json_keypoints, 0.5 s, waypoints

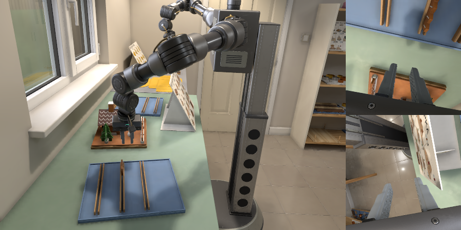R 312 -297 341, -48 24 -84, 87 3 -49, 40. L 482 421 103, 6 -26 -96, 97 24 0, 24. Base. Camera 228 1401 636, 6 -92 -38, -100 -8 3
{"right": {"points": [369.8, -325.9, 442.3, 285.7, -298.2, 355.9, 337.8, -296.4, 326.6]}, "left": {"points": [474.0, 452.8, 218.3, 503.1, 426.7, 102.7, 460.2, 416.2, 102.7]}, "base": [0.0, 0.0, 0.000]}

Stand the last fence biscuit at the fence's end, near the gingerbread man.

{"right": {"points": [370.0, -325.8, 442.3, 285.9, -298.2, 355.9, 338.0, -296.3, 326.5]}, "left": {"points": [472.4, 555.5, 188.6, 504.5, 521.9, 75.8, 461.6, 510.7, 75.7]}}
